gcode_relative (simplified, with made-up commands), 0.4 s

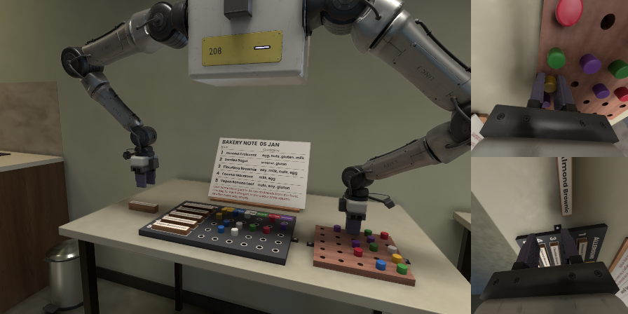R -30 -404 117, 0 0 -100, -100 -4 0, 39. L -152 318 17, 0 0 -100, 100 3 0, 19. Camera 698 223 372, -92 -34 -16, -35 94 2

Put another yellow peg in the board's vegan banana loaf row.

T2 G91 G1 X7.3 Y-14.1 Z35.2 A0.0 B0.0 C0.0 S0.0
